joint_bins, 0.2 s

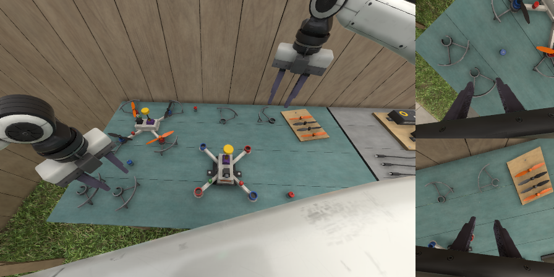R joints 96 61 -84 95 94 -101 72, 469 -350 201, 0 0 -100, -61 -80 0, 44. L joints 83 59 -86 126 85 -90 110, 361 228 97, 1 -1 -100, 68 -73 1, 55. Torso joints 354. Base. Camera 142 -17 514, 58 -14 -80, -23 -97 0

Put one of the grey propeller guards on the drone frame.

128 128 128 128 128 128 128 88 123 156 131 117 127 132 121 109 128 128 128 128
